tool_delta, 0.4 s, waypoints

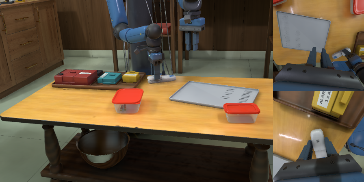R 67 471 1434, 0 100 0, -22 1 98, 42. L 220 294 1252, 0 100 0, -85 0 53, 19. Base. Camera 505, -2 36 93, 100 6 0

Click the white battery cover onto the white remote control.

R500502510500500500490 L500500500500500500500 B500500500
